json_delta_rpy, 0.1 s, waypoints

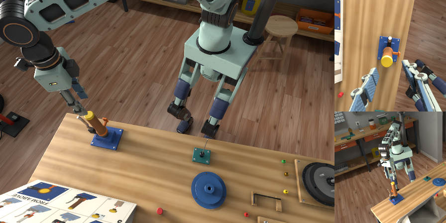R 583 -194 1076, 0 0 -100, -69 -72 0, 56. Base. Camera 684 247 1574, -39 -32 -86, -57 82 -5

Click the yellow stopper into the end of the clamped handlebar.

{"arm": {"position": {"x": -20.1, "y": -8.4, "z": 32.6}, "rotation": {"roll": -0.2, "pitch": 0.2, "yaw": -0.2}, "grip": 0.46}, "base": {"forward": 0.3, "left": -0.4, "turn_left": 0.0}}
